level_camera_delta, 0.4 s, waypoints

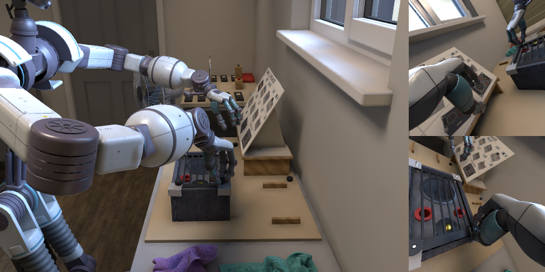R 40 578 1107, 11 99 -2, 67 -6 74, 14, tips 21 38 153, 34 73 154, 9 72 154. L 92 554 1548, 31 88 -35, -57 47 67, 58, tips 22 -18 153, 34 -97 155, 9 -97 155. Base. Camera 1588, -1 37 93, 100 3 0

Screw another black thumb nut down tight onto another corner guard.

R501501500500573499487t501511497i499493498m500497499 L501501500500500500499t500500500i500500500 B500500500
